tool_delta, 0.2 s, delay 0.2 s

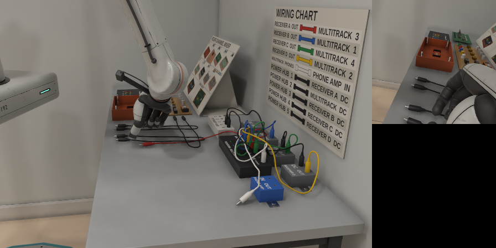R -166 394 1006, -42 90 9, 5 -7 100, 4, tips 25 49 155, 25 85 156, 9 62 105, -14 57 94, -31 56 85. Base. Camera 422, 0 34 94, 100 0 0

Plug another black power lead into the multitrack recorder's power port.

R516498528498500495501t500500500i500500500m500500500r500500499l501500499 B500500500
